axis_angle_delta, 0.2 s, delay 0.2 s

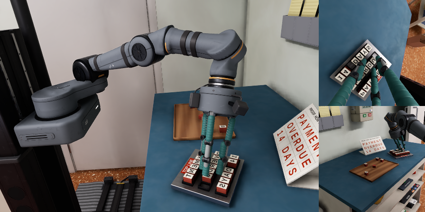R 538 -253 49, -21 -36 -91, -46 -79 41, 36. Base. Camera 458 -711 424, -6 92 -39, 100 2 -9

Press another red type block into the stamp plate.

position: 0.0 0.5 2.1; rotation: 0.20 0.60 0.78 0.7; gripper: 3.4
base: 0.0 0.0 0.0
